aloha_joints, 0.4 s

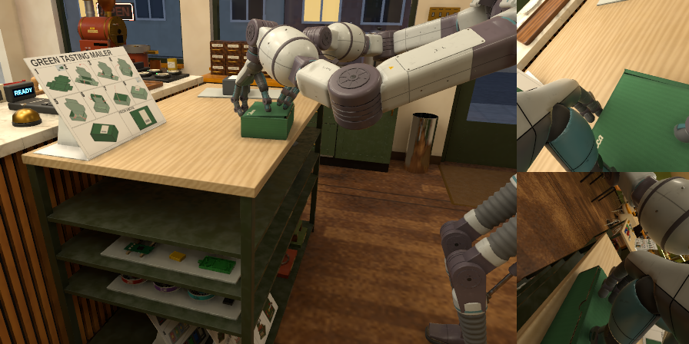R joints 94 43 -72 107 80 -49 -44, 731 -2 962, 45 11 -89, -10 99 7, 51, tips 21 22 153, 30 93 155, 6 93 154. L joints 90 23 -57 82 55 -87 21, 831 36 937, -24 11 -96, -86 43 27, 97, tips 21 1 153, 30 -116 155, 6 -116 155. Torso joints 447. Base. Camera 446 1262 1240, 27 -88 -39, -96 -29 1
[1.576, 0.406, -0.987, 1.440, 0.956, -1.519, 0.358, 0.81, 0.021, 0.001, 0.153, 0.030, -0.116, 0.155, 0.006, -0.116, 0.155, 1.643, 0.743, -1.261, 1.875, 1.400, -0.852, -0.772, 0.42, 0.021, 0.022, 0.153, 0.030, 0.093, 0.155, 0.006, 0.093, 0.154, 0.447, 0.000, 0.000, 0.000]

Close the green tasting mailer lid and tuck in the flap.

[1.570, 0.410, -0.983, 1.445, 0.954, -1.510, 0.361, 0.81, 0.021, 0.000, 0.153, 0.030, -0.117, 0.155, 0.006, -0.117, 0.155, 1.628, 0.743, -1.265, 1.873, 1.385, -0.839, -0.777, 0.42, 0.021, 0.023, 0.153, 0.030, 0.093, 0.155, 0.006, 0.094, 0.154, 0.447, 0.000, 0.000, 0.000]
